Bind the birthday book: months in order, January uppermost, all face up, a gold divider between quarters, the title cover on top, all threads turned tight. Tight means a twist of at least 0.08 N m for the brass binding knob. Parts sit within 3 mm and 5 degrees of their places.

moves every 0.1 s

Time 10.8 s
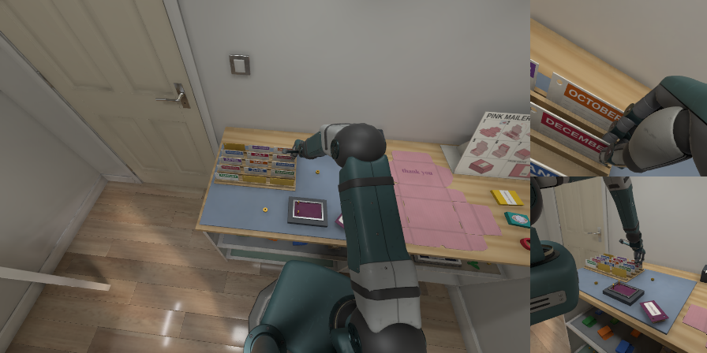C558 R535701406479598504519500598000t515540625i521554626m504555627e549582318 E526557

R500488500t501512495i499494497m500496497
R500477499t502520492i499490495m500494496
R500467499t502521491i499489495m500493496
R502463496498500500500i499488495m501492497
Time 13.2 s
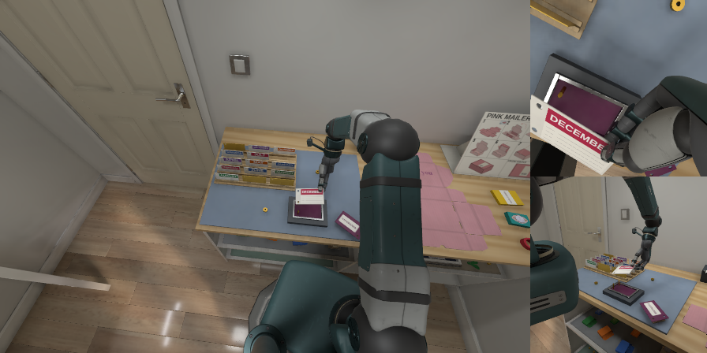C558 R557682349473539412529591531000t515543624i520554625m504554625e561578316 E526557

R506520485485501502500
R503526491488501501500
R501525497492501501500
R500517499495500500500
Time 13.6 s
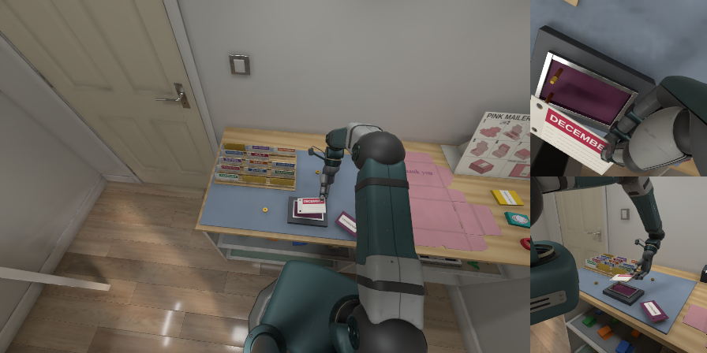C558 R559691344471522407527595514000t515543624i520554625m504554625e563592321 E526557

R499508500
R499502500
hold
hold
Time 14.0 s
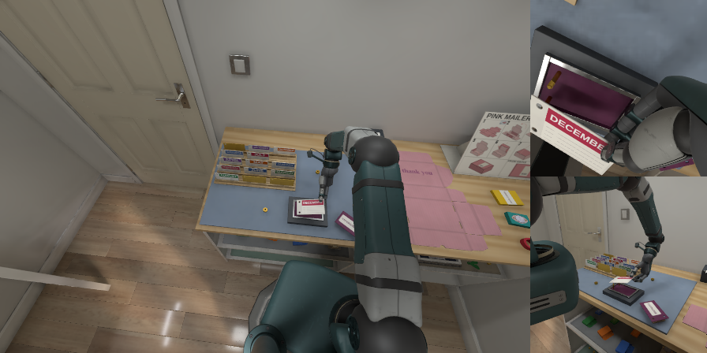C558 R559693344471520406527595512000t515543624i520554625m504554625e563595322 E526557

R501502504500502498500
R502505508501504497500
R501506506501503497500
R500504502
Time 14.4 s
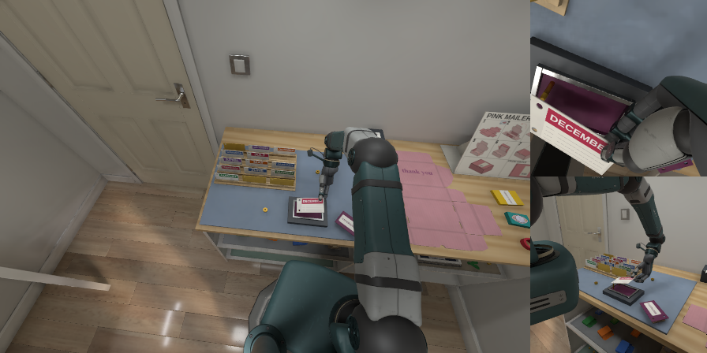C558 R559695347468522408531594512000t515543624i520554625m504554625e563597323 E526557

R500504500500500500500
R500505500
R501506501
R501506501
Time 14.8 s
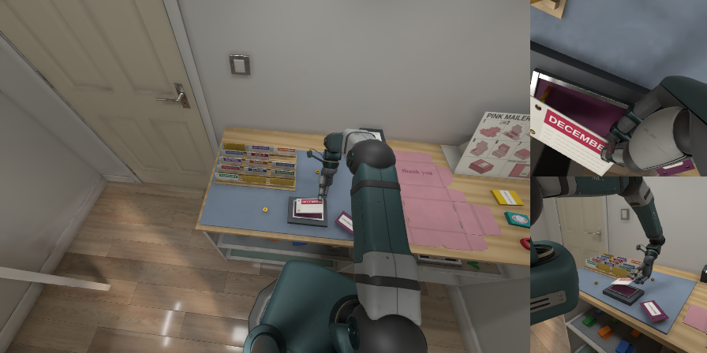C558 R559697347468522408531594512000t515543624i520554625m504554625e563599323 E526557

R501506499
R500506498
R499508499
R499510500
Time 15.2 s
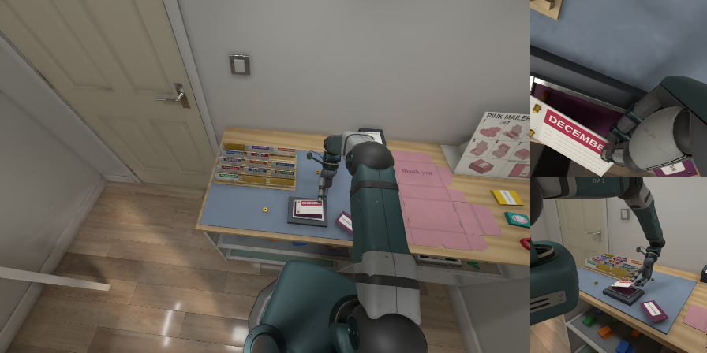C558 R559700347468522408531594512000t515543624i520554625m504554625e563602324 E526557

hold
R500502500
Rt501519492i500488495
hold
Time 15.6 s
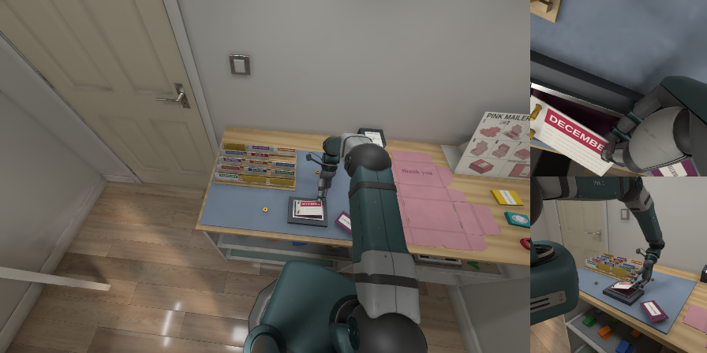C558 R559702347468522408531594512000t515543624i520554625m504554625e563603324 E526557

Rt501514494i500491496m500495497
R500498500504500500500t500505498i500497499m500498499
R500497500508500499500t500499500i499501500m500501500
R500498498512500499500t500497500i499503500m500503500
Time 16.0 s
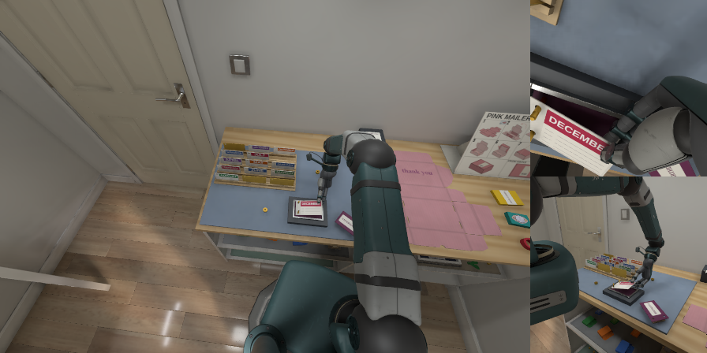C558 R559701347469529410532593519000t514541624i520555625m504555625e563599323 E526557

R500500497515500498500t500495500i499505500m500505500
R501502496515501498500t500491500i500508500m500508500
R503504496514501498500i501505500m500504500
R507504497510502499500t501495500i501502500
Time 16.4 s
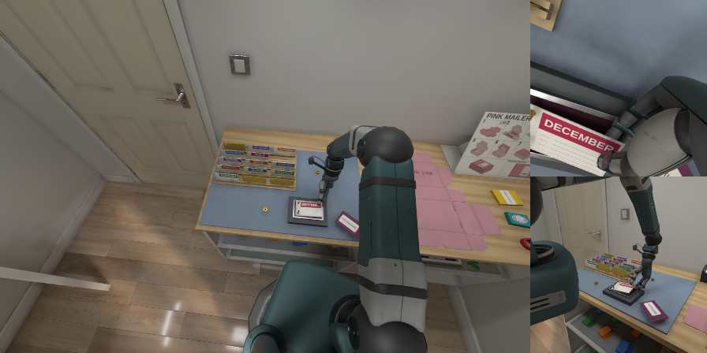C558 R560703346468549419534586538014t514533624i520562625m504562625e564585319 E526557

R511503497506503499500
R515502497504504499500i501499500
R517499498504504499500
R515491502508504499500
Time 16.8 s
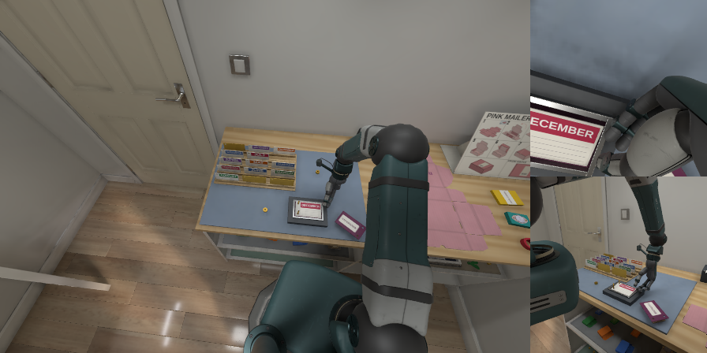C558 R567704345464555425537583542014t515533624i521561625m504561625e568582317 E526557

R512483507512503498500t500499500i500501500m500501500
R505476514515501497500
R496474519516498497500
R482480521513494498500
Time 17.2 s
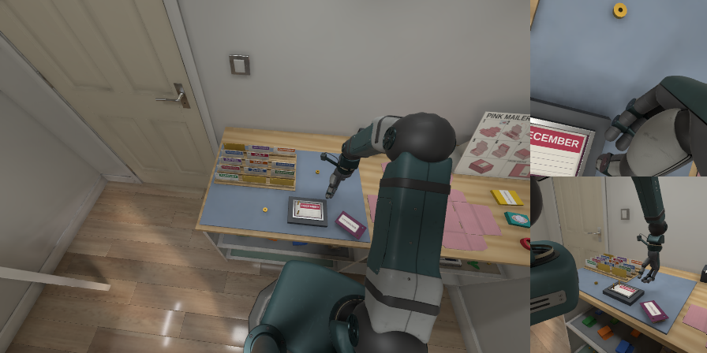C558 R567694352467572439540569560016t515532624i521562625m504562625e567569310 E526557

R469488522510492499500
R461492524509490499500
R458491526510489499500
R458490526511489500500
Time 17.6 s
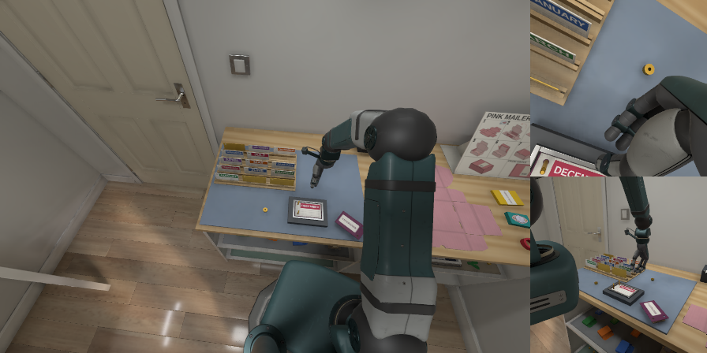C558 R550690363477581446530559575016t515532624i521562625m504562625e557566309 E526557

R458491526510490500500
R457492526510491500500
R456493526511491501500
R456494525511492501500
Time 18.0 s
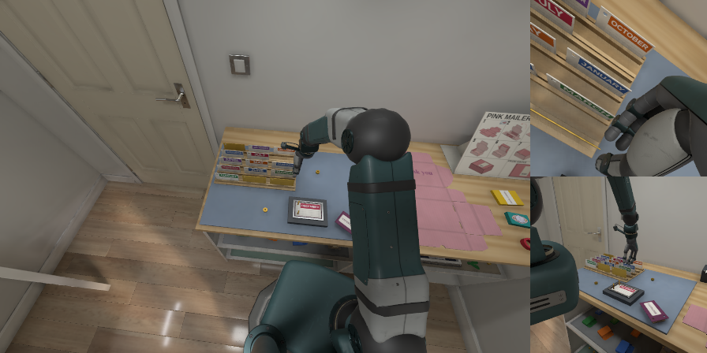C558 R532687375484588456518546587016t515532624i521562625m504562625e548566309 E526557

R456496526511492501500
R457498526511492502500
R457501526510493502500
R456503526510493502500
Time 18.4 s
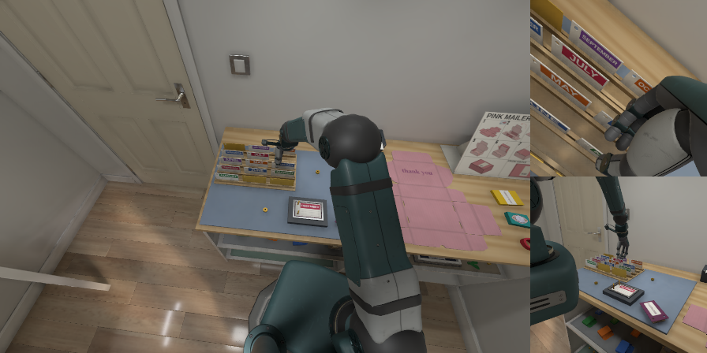C558 R513687387486594468506533594016t515532624i521562625m504562625e539570310 E526557

R456505525511493503500
R457506525511494503500
R457508525511494503500
R458509526510494503500
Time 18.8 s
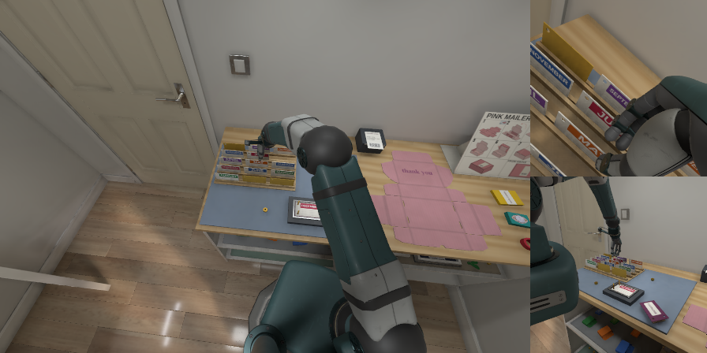C558 R494690399485597482495518598016t515532624i521562625m504562625e531580313 E526557

R458510526510495504500
R459510525510495504500
R462509523510496504500
R470507518508497503500
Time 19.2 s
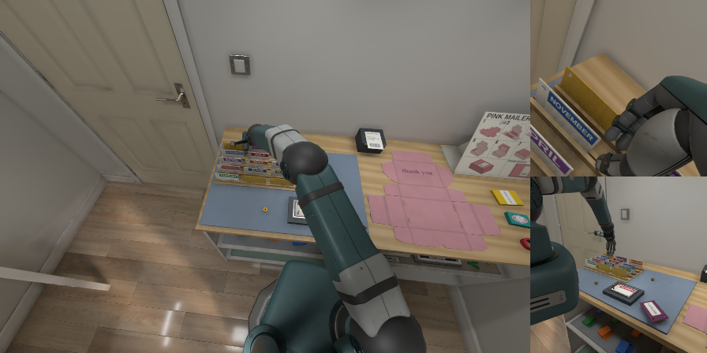C558 R476694410481598494488504599016t515532624i521562625m504562625e523593316 E526557

R479505513506498502500
R489503507
hold
hold
R501500499500500500500
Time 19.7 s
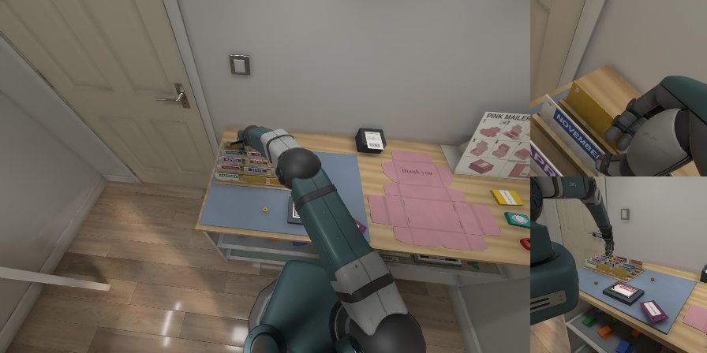C558 R472695412479598497486500599016t515532624i521562625m504562625e521599316 E526557

hold
hold
R500510500
R499519500501499500500
R499519500
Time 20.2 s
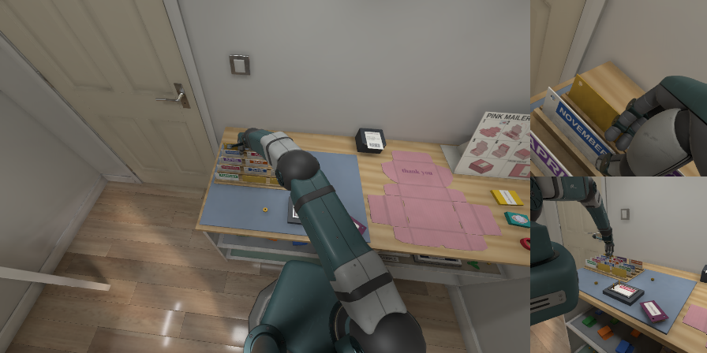C558 R472699412479598497485500599016t515532624i521562625m504562625e521602317 E526557

R500512500
R500505500500500500500
hold
R500500500
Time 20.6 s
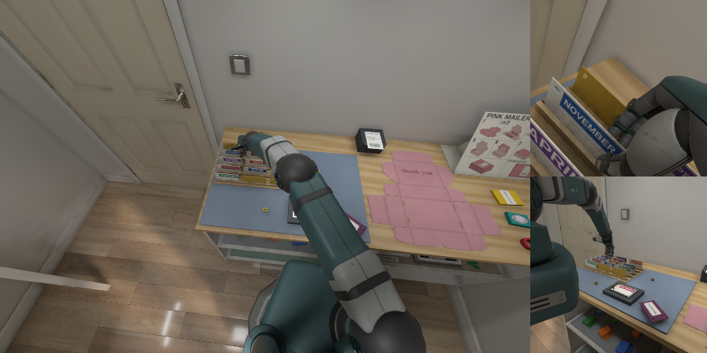C558 R472703412480598497485500599016t515532624i521562625m504562625e521605317 E526557

Rt500505500i500495500m500495500
hold
Rt500505500i500495500m500495500
Rt500505500i500495500m500495500
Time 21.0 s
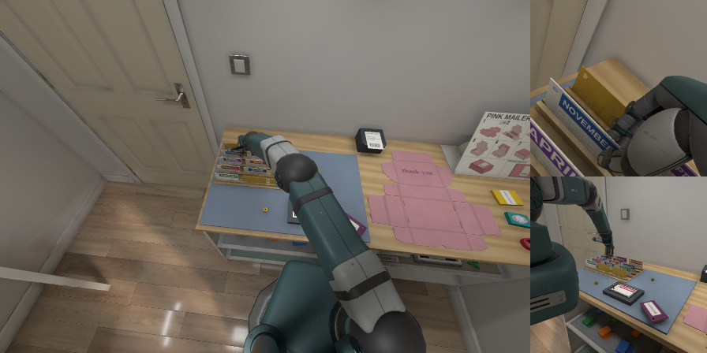C558 R472702412480598497485499599006t515536624i521557625m504557625e521605317 E526557

Rt500504500i500495500m500495500
Rt500504500i500495500m500495500
R500499500t500505500i500500499m500496500
R500491500t500504498i500496498m500499499
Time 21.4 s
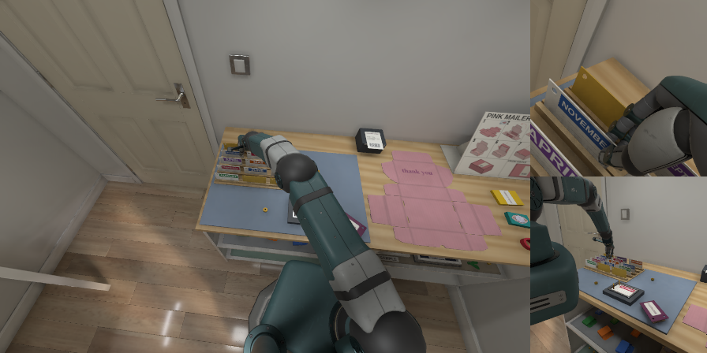C558 R472702412480598497485500599000t515539625i521555626m504552626e521605317 E526557

R500481499t501511495i499491496m500498498
R500469499t502517492i499486495m500496497
R502462498499500500500t502518492
R510462493496501498500t501514495i499490496
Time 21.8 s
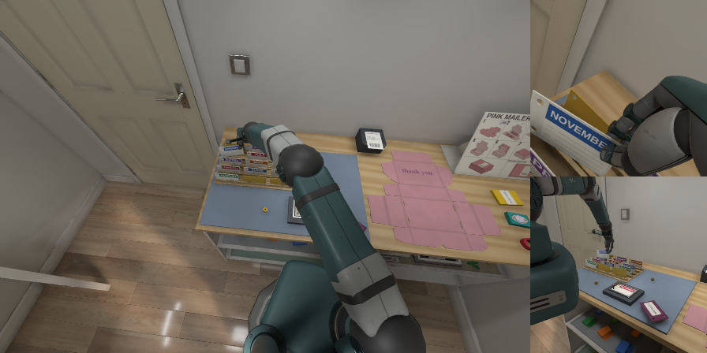C558 R472688412480598497485501599000t516541623i522553625m504552625e522595316 E526557

R520468485492502496500t501511496i499492497m501496498
R530481477487503495500t501512496
R537494472484504494500t501514495i499490496m501495498
R540501470482504493500t502516493i498489495m500495497
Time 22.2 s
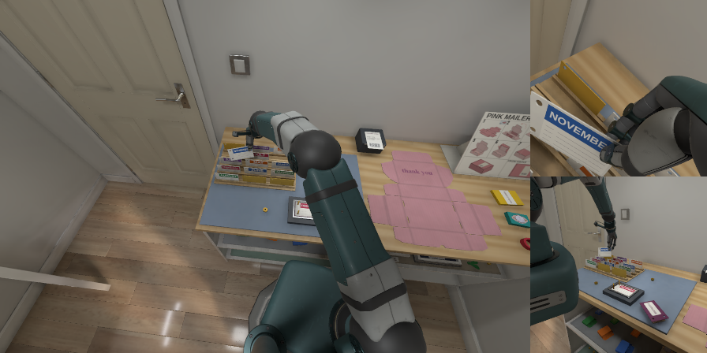C558 R486681401487597479491520598000t515541624i522553625m505553625e526582313 E526557

R541502470482504493500t502517493i498488495m500494497
R541502469482504494500
R542502469482505494500
R542502470481505494500
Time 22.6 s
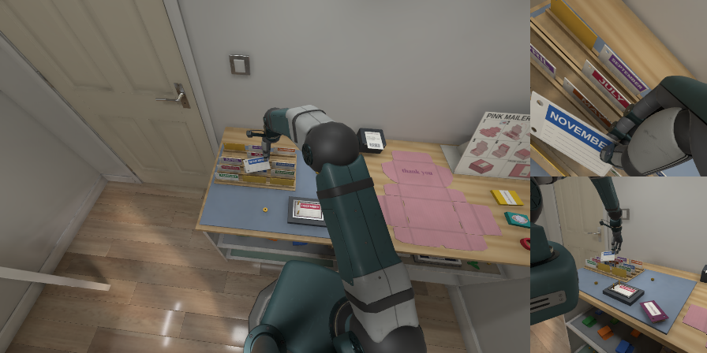C558 R504682387493589455501545589000t515541624i521553625m504552625e532576312 E526557

R542502470481506495500
R541503470482506495500
R541503470482506496500
R541503470482506496500
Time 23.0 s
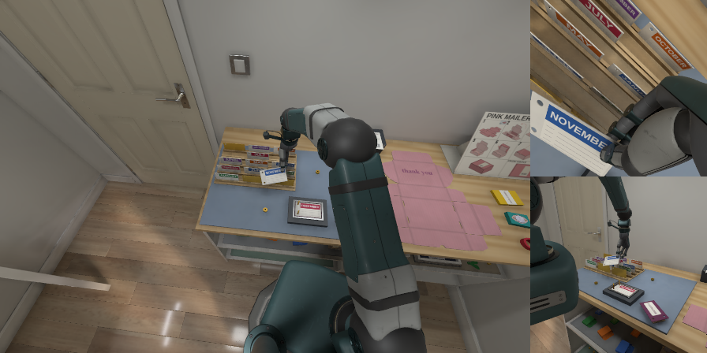C558 R522682373493575434512567574000t515541624i521553625m504552625e540575313 E526557

R540503471482507497500
R540503471482507497500
R539504470482508498500
R538504470482508499500
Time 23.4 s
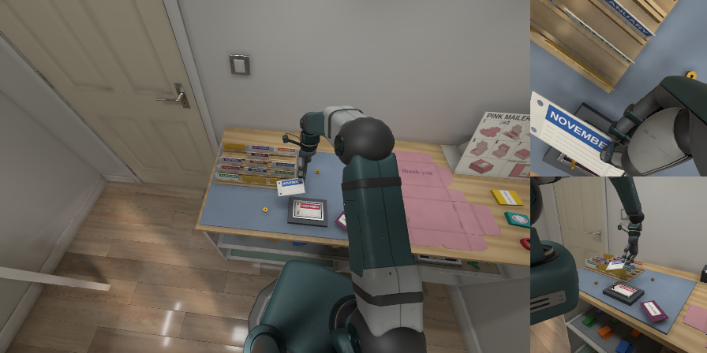C558 R540683359486555418522583552000t515541624i521553625m504552625e548576315 E526557

R538504471483508499500
R537504472483509500500
R534506473483509500500
R526515479484507501500
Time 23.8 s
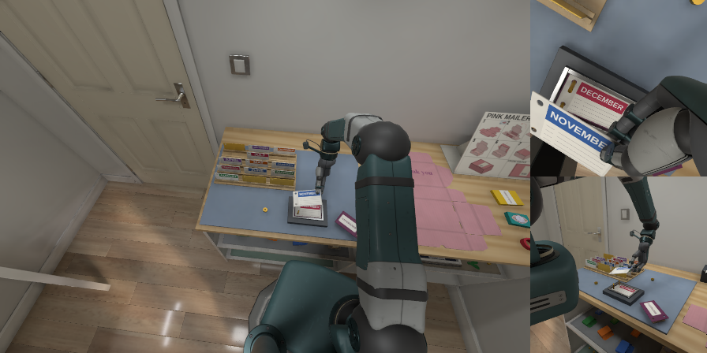C558 R555684347475534409527592527000t515541624i521553625m504552625e559581318 E526557

R517525486486505501500
R507527493490502501500t501514495i499490496m500495498
R501523498493501501500t501511496i499492497m500496498
R499513500
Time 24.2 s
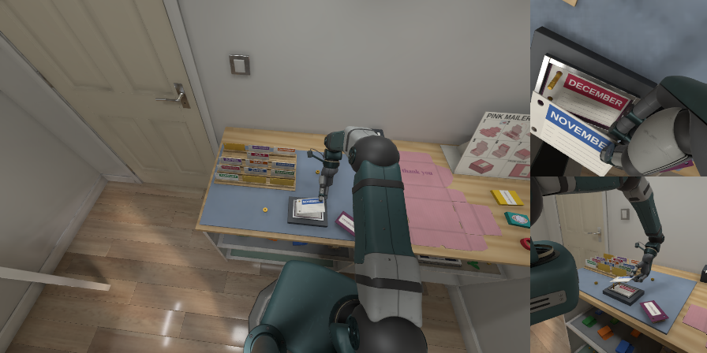C558 R559694344471520406527596512000t515541624i521553625m504552625e563595322 E526557

R499505500499500500500
hold
hold
R501498500503502498500
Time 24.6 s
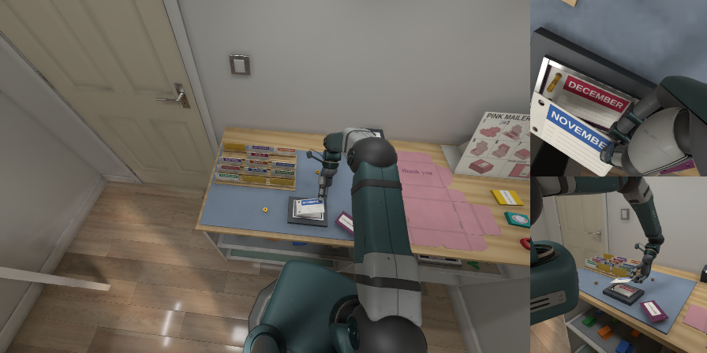C558 R559695345471520406527595512000t515541624i521553625m504552625e563597322 E526557

R501497500505503497500
R501497501505504497500
R500498501505504497500
R500500501503502498500
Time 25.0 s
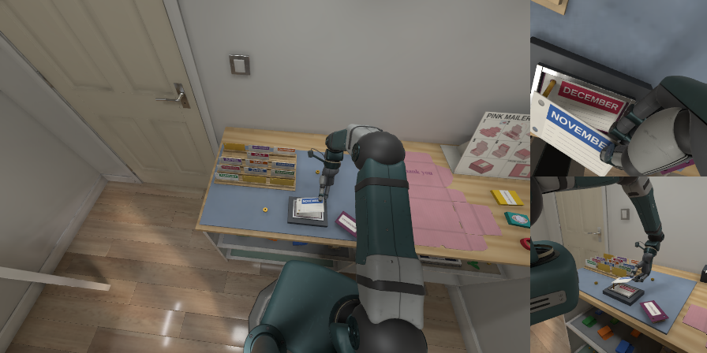C558 R559694345468529410533593518000t515541624i521553625m504552625e563591321 E526557

R500502500
R500504500
R500505500
R500505500
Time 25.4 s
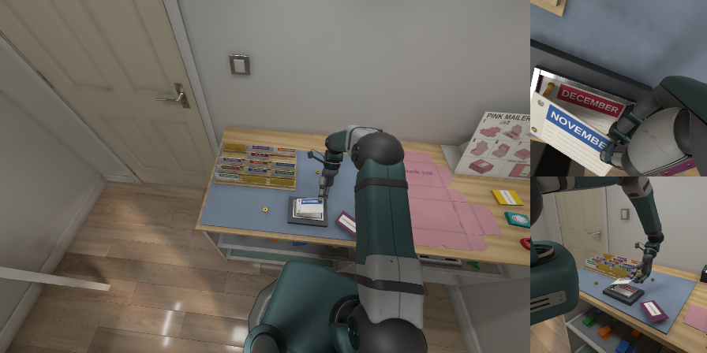C558 R559696345468529410533593518000t515541624i520553625m504552625e563591321 E526557

R501505500
R501506499
R500507499
R499509499
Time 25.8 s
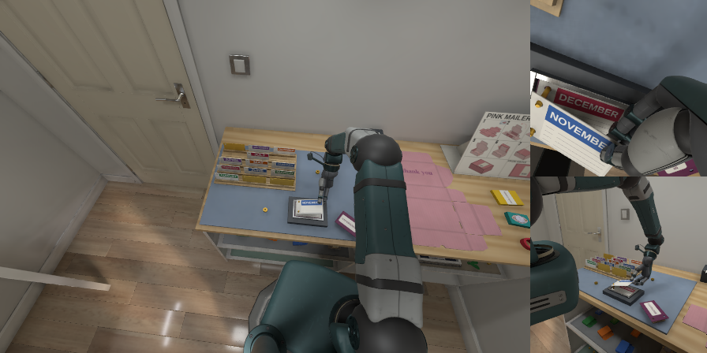C558 R559699345468529410533593518000t515541624i520553625m504553625e563593322 E526557

R499510500
R500506501
hold
hold
hold
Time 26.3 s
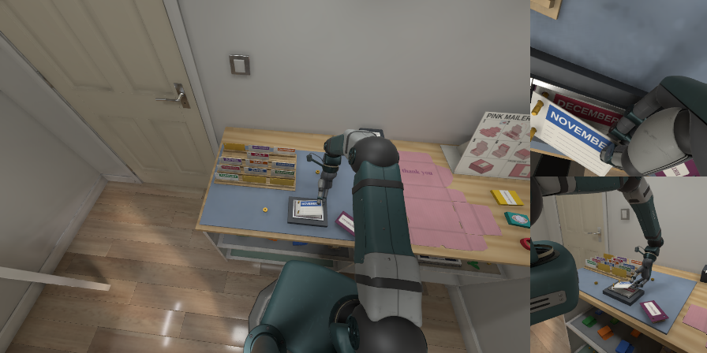C558 R559701345468529410533593518000t515541624i520553625m504552625e563596322 E526557

R500499500504500499500t500506498i500496498m500498499
R500498499509500499500t501500500i500499500m500499500
R500498498513500499500t500498500i500502500m500502500
R500500497515500498500t500496500i500504500m500504500
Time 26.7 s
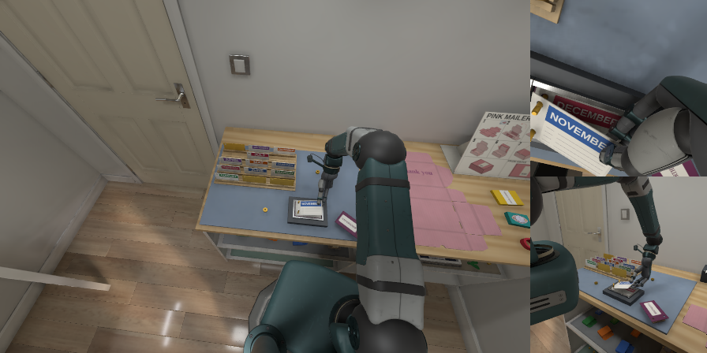C558 R559701345468540414534590529000t515539624i521554626m503553625e563588320 E526557

R501503496515501498500t500494500i500507500m500508500
R503505496513501498500t500493500i500507500
R507506496509502499500t500496500i500504500
R511505497506503499500
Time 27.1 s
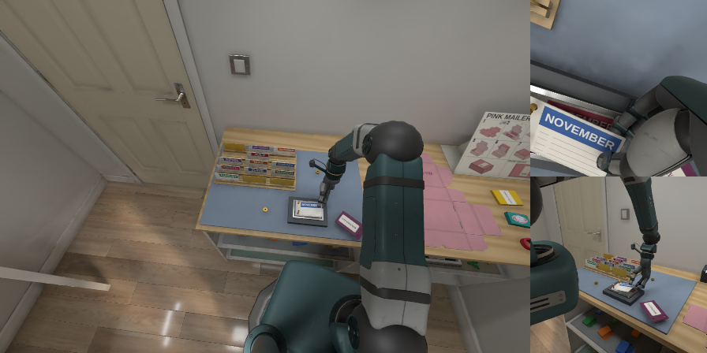C558 R560703344467556424536582544013t515533624i521561625m503561625e564579316 E526557

R515503498505504499500m501500500
R517498498505504499500
R515490502508504499500
R512484507512503498500t500499500i500501500m500501500
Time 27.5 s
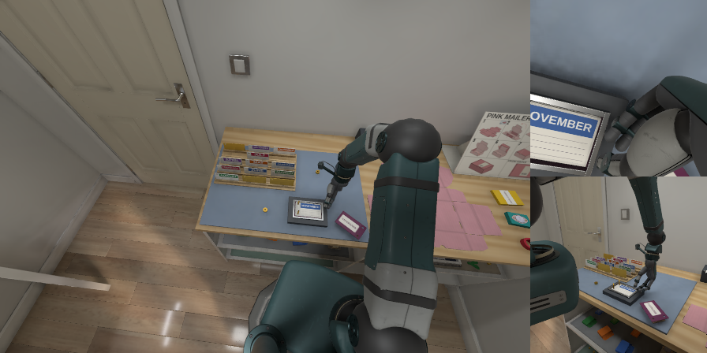C558 R567703344464563431540577549013t515533624i521561625m504561625e568574313 E526557

R505477513515501497500
R497474520516499497500
R489478529515496497500
R483484536513494498500
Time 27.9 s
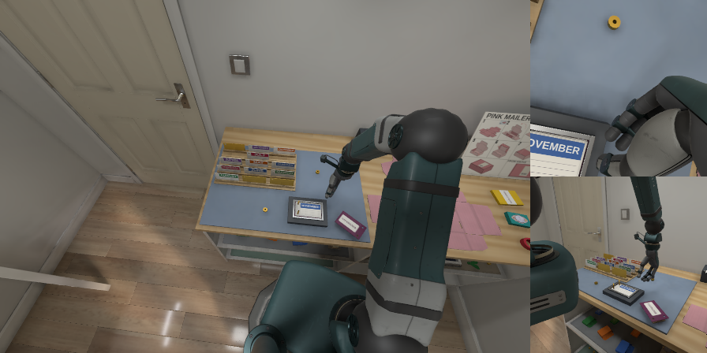C558 R567693353468579447542562566015t515532624i521562625m504562625e566564307 E526557

R479487542513493498500
R477488546515492498500
R477490547516493498500
R476493547516494499500
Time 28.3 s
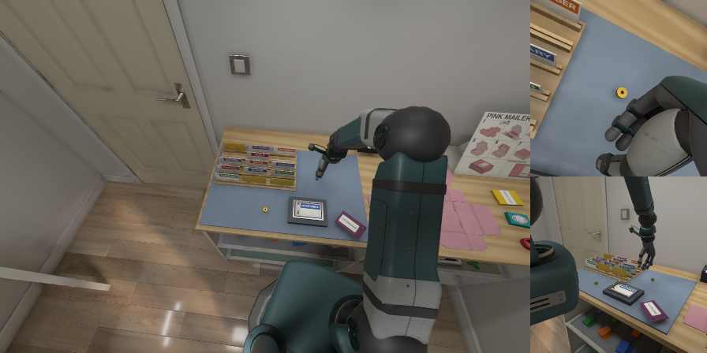C558 R557688373475589462535545582015t515532624i521562625m504562625e560564308 E526557

R476497548516494499500
R476501548516494499500
R476506547516495499500
R477509546516495500500
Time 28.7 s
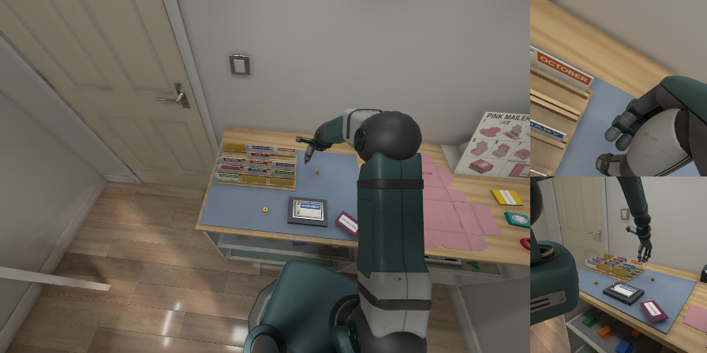C558 R547689395479596482528524593015t515532624i521562625m504562625e554571313 E526557

R478512545516496500500
R479514543515496500500
R483513534512497500500
R488509524509498500500
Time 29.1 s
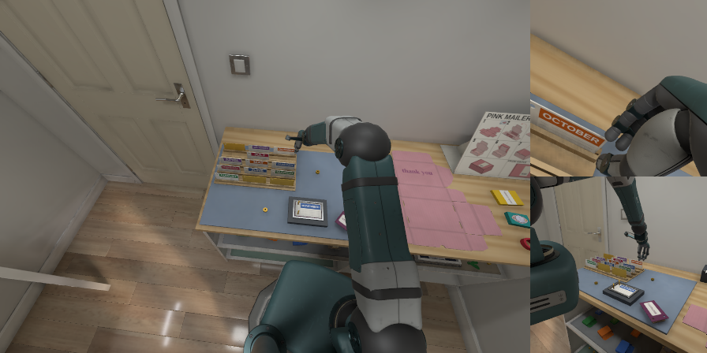C558 R538694413479598500522504598015t515532624i521562625m504562625e550583318 E526557

R494505513505499500500
hold
hold
hold
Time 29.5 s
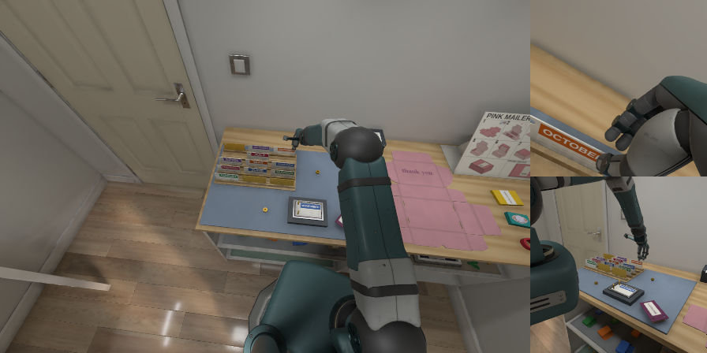C558 R536695417479598504521500598015t515532624i521562625m504562625e549586320 E526557

hold
R499511500501500500500
R499520500
R499519501
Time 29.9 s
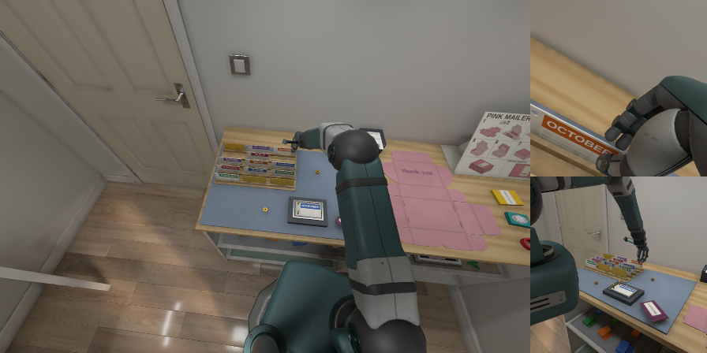C558 R536700417479598505521499598015t515532624i521562625m504562625e549589321 E526557

R500512501
hold
R500502499
hold
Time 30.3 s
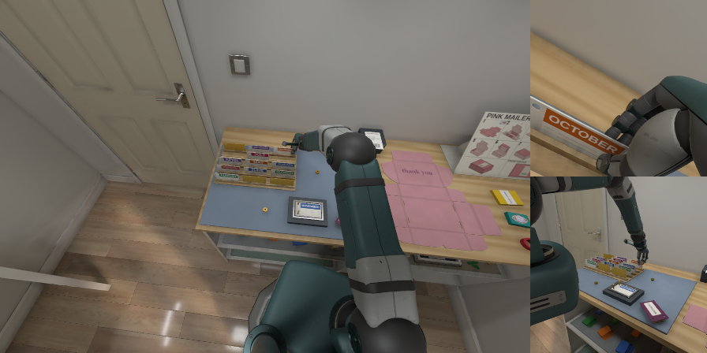C558 R536703417479598505521499598015t515532624i521562625m504562625e549592322 E526557

Rt500504500i500495500m500495500
hold
Ri500495500
Rt500503500i500494500m500495500
